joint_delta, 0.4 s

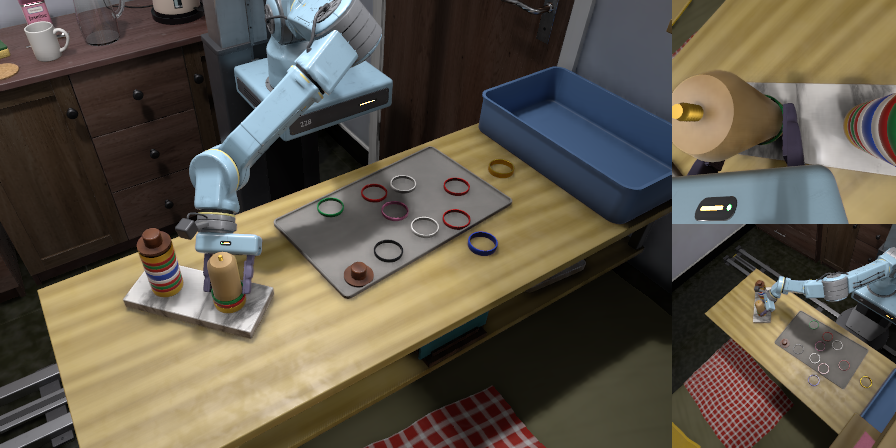R joints 8 70 -56 95 120 51 68, 591 -449 58, 62 -44 -66, -58 -81 0, 54. Torso joints 541. Base. Camera 1245 -585 775, -64 37 -68, 51 86 -2

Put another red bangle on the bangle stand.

R500500500500500500500515 B500500500
